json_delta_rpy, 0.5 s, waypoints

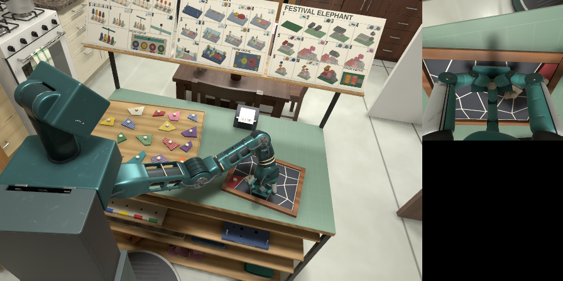R 289 -555 41, 0 1 -100, 75 66 0, 11, tips 0 -15 135, 11 6 136, -12 7 135. Base. Camera -359 -287 965, 70 -5 -71, 1 -100 8

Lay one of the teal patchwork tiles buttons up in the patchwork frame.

{"arm": {"position": {"x": -1.3, "y": -2.7, "z": -8.3}, "rotation": {"roll": -0.4, "pitch": 0.0, "yaw": 1.0}, "grip": 0.00, "thumb": {"thumb_x": 0.0, "thumb_y": 11.4, "thumb_z": -7.5}, "index": {"index_x": -17.0, "index_y": -10.0, "index_z": -15.0}, "middle": {"middle_x": 17.0, "middle_y": -11.0, "middle_z": -15.0}}}
